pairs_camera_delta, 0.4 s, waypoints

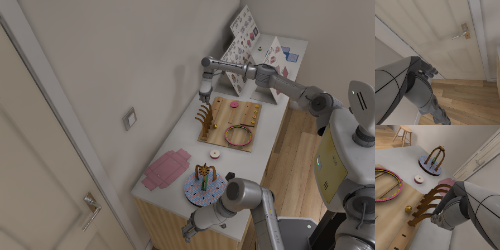R 120 -139 1675, 6 68 73, -33 70 -63, 0, tips 17 43 134, 19 57 136, 7 47 75, -11 44 67. L 58 338 910, 7 68 73, 97 -21 9, 104, tips 9 10 133, 25 -112 135, 6 -113 135, -11 -113 131. Base. Camera 1310, -7 -68 -73

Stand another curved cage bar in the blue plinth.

R: position x=-1 y=-10 z=-10 rotation rx=+0.1 ry=+0.0 rz=+0.0 thumb thumb_x=+3 thumb_y=+27 thumb_z=-13 index index_x=+4 index_y=-26 index_z=-14 middle middle_x=+0 middle_y=+0 middle_z=-5 ring ring_x=+0 ring_y=+1 ring_z=-5 | L: position x=+0 y=+0 z=+0 rotation rx=+0.1 ry=+0.0 rz=+0.0 | base forward=+0 left=+0 turn_left=+0.0
